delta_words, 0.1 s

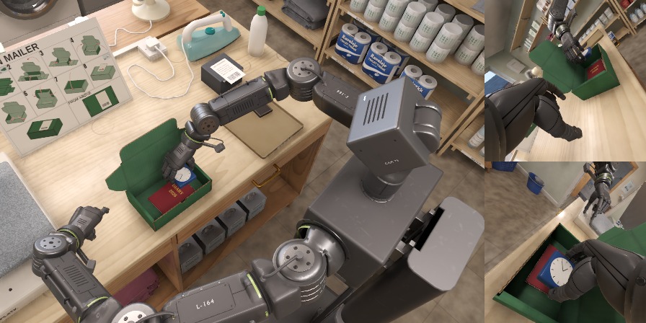R -97 996 616, 0 100 0, -75 0 -66, 57, tips 13 4 105, 18 73 105, 3 74 105, -10 74 102, -23 70 92. L -293 967 435, 0 94 34, -36 31 -88, 40, tips 12 -3 105, 13 -75 105, 5 -37 62, -8 -34 55, -18 -33 50. Base. Camera 1945, 7 83 56, 100 -9 0

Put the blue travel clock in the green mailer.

R down 7 close 14t501520499i500488499m500494499r500498500l500500500 L right 0 close 1t500500500i500500500m500500501r500500500l500500500 B500500500
